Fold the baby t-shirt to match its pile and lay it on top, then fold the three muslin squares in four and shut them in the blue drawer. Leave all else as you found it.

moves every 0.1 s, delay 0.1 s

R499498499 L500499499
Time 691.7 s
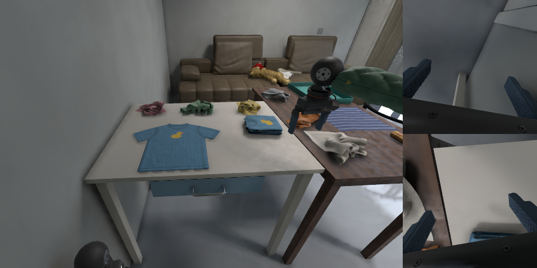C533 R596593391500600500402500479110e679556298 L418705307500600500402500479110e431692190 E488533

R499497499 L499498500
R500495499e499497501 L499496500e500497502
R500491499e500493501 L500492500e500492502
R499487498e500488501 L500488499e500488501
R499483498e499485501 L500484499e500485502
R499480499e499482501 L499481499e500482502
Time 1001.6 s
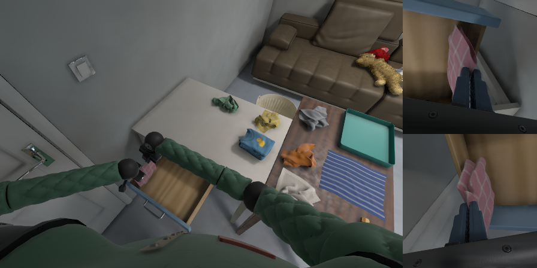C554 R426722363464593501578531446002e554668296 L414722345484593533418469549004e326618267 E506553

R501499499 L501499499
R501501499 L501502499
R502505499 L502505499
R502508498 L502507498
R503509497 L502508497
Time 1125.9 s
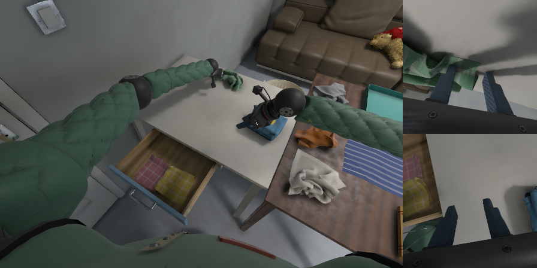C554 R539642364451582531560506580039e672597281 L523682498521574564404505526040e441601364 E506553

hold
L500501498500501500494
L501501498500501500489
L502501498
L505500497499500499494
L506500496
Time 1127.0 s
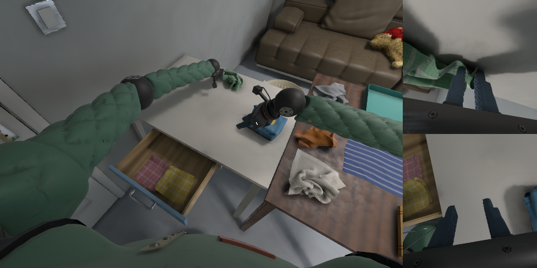C554 R539642364451582531560506580039e672597281 L525682497522574564404505526014e442602363 E506553

L504501496499501501494
L504501496
L503501496500500500500
hold
hold
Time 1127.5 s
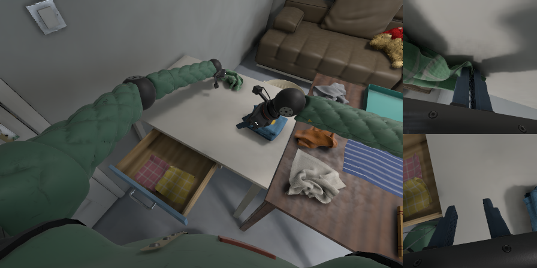C554 R539642364451582531560506580039e672597281 L527682497522574564404505527004e444602363 E506553

hold
R499497499 L499500497e519499499
R499494499 L499496497e518495499
R499488499e499491502 L499490498e519492498
R499482499e498485502 L499482498e518487497
R499477498e498481502 L498474497e516482498
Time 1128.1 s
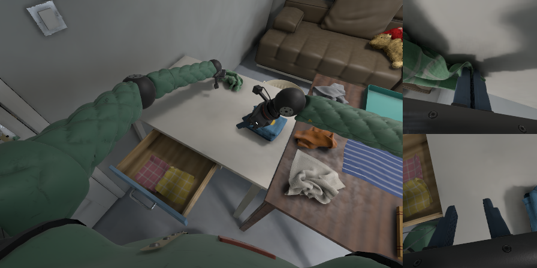C554 R539642364451582530560506580039e672597281 L527683496522574564404505527002e444601363 E506553

R498473498e498479502 L497470496e515480498
R498471498e498477503 L498469497e515479498
R499474499e498478503 L499473498e519480498
R499478500e498480502 L500477498e520483497
R499478500e498480503 L500477497e519483497
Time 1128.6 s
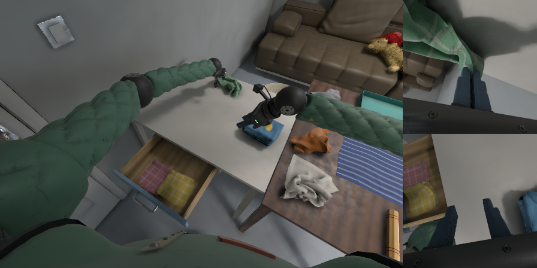C554 R539640364451582530560506580039e673595281 L527681496522574563404505527002e443599364 E506553

R499477499e498480503 L499476497e518482498
R499477498e498481502 L498476497e518482498
R498476499e498480503 L498475497e519482498
R498476499e498478503 L499475497e520481497
R499476499e498478503 L499475497e520481498
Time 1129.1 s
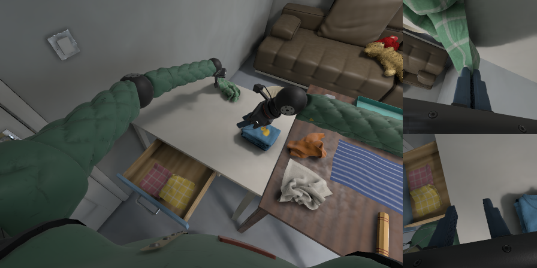C554 R539640364451582531560506580039e672596281 L527681496522574563404505527002e442600363 E506553

R499476499e498479502 L499475498e520481498
R499477499e498480502 L499476498e520481498
R498478499e498481503 L499477497e520482498
R499478499e498480503 L498476497e520482498
R499477499e498480502 L498475497e520482497
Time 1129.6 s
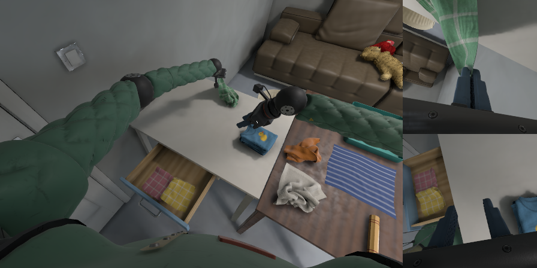C554 R539640364451582531560506580039e672596281 L527681496522574563404505527002e442600363 E506553

R499476499e498479502 L499475497e521481497
R498479498e498479503 L499477497e523482497
R498484498e498482502 L499483497e525485496
R499490499e498490502 L499489497e524492497
R499495499
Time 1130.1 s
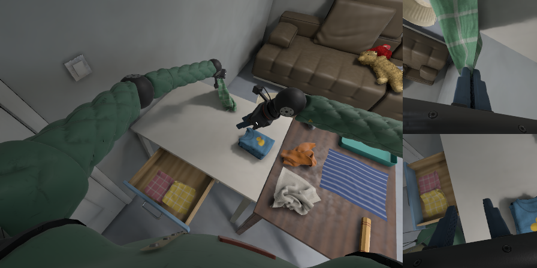C554 R539642363451582531560506580039e672597280 L527683496522574563404505527002e443600363 E506553

hold
L498497498
hold
L498496497
hold
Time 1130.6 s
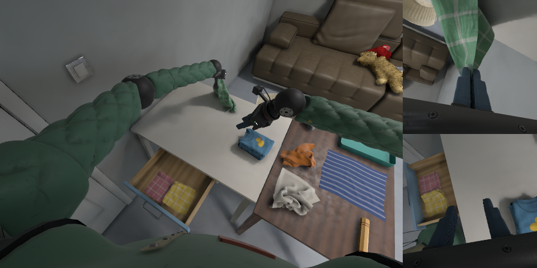C554 R538642363451582530560506580039e672597280 L527683496522574563404505527002e442601363 E506553

hold
hold
hold
L499493496499499499500
L498487495498498497500
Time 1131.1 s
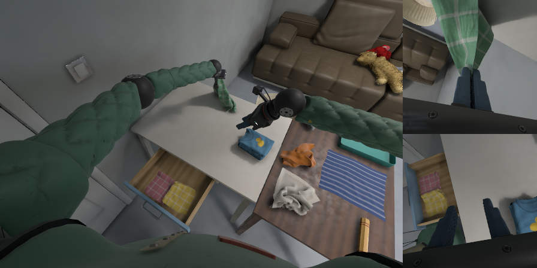C554 R539642363451582531560506580039e672597280 L527683496522574563404505527002e443601363 E506553

L498478493498497495500
L498472490497496493500
L498464488495495491500
L499459486493494490500e489490503
L499456484493493489500e487488504
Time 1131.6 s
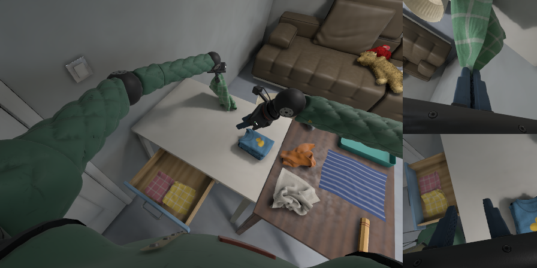C554 R539642363451582530559506580039e672597280 L527667491527576559404520517002e430596364 E506553

L498454484492492488500e486489502
L497453482491492487500e485491501
L497454482491492487500e487492501
L496456481490492487500e487493500
L496461481490492488500e491495500
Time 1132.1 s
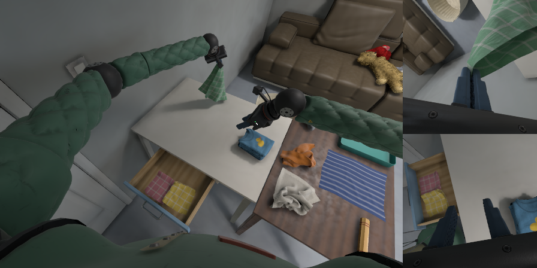C554 R539642363451582530560506580039e673597280 L526644482536578552410543498002e415590365 E506553

L496468482491492489500e493498499
L495474482492493490500
L494480481491493491500
L493483481491493492500
L492485478491493493500
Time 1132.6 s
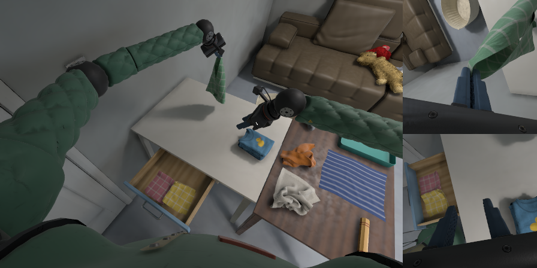C554 R539642363451582530560506580039e673597280 L524632473543579544420556478002e405589363 E506553

L489486476491493493500
L488486473490492492500e486503495
L487486472489492492500
L488487471489492493500
L487488470489492493500
